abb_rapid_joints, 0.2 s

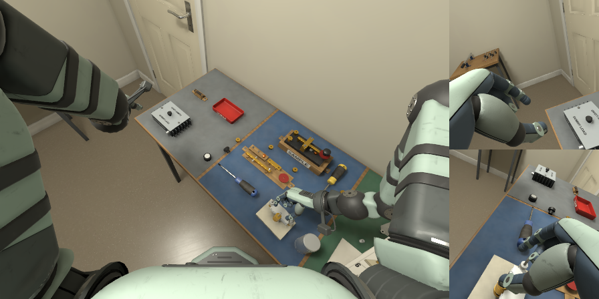R joints 109 23 -25 132 -62 7 -75, 289 -181 117, -26 37 -89, 81 58 0, 24, tips 13 15 105, 13 65 107, 5 36 69, -8 34 55. L joints 151 -7 -1 127 20 27 70, 540 262 329, 53 -19 -83, -56 -81 -18, 18, tips 13 -18 105, 13 -61 106, 6 -37 62, -9 -34 55. Torso joints 830. Base. Head 0 58. Camera 123 -1 747, 53 0 -85, 0 -100 0
T_ROB_R: MoveAbsJ [109.0,22.8,-25.5,131.8,-62.2,7.0,-75.1], vmax, fine, tool0;
T_ROB_R: g_MoveTo 23.5;
T_ROB_R: Set_thumb [12.6,14.6,105.5];
T_ROB_R: Set_index [12.7,65.4,106.6];
T_ROB_R: Set_middle [5.1,36.0,68.6];
T_ROB_R: Set_ring [-8.2,33.6,55.5];
T_ROB_L: MoveAbsJ [151.0,-6.6,-0.6,127.4,20.4,26.6,69.8], vmax, fine, tool0;
T_ROB_L: g_MoveTo 17.9;
T_ROB_L: Set_thumb [12.8,-18.3,104.5];
T_ROB_L: Set_index [12.6,-60.6,105.5];
T_ROB_L: Set_middle [5.5,-36.9,61.9];
T_ROB_L: Set_ring [-8.5,-33.9,55.3];
Set_torso [830.1];
Set_base [0.0,0.0,0.0];
Set_head [0.0,58.1];

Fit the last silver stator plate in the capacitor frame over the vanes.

T_ROB_R: g_MoveTo 73.3;
T_ROB_R: Set_thumb [12.6,-9.4,103.5];
T_ROB_R: Set_index [18.7,88.4,104.6];
T_ROB_R: Set_middle [4.1,80.0,105.6];
T_ROB_R: Set_ring [-8.2,33.8,54.9];
T_ROB_L: g_MoveTo 18.0;
T_ROB_L: Set_thumb [12.6,-18.5,104.7];
T_ROB_L: Set_index [12.3,-61.1,105.4];
T_ROB_L: Set_middle [5.5,-37.0,62.1];
T_ROB_L: Set_ring [-8.5,-33.9,55.4];
Set_base [0.1,-0.1,0.0];
Set_head [-0.1,57.9];
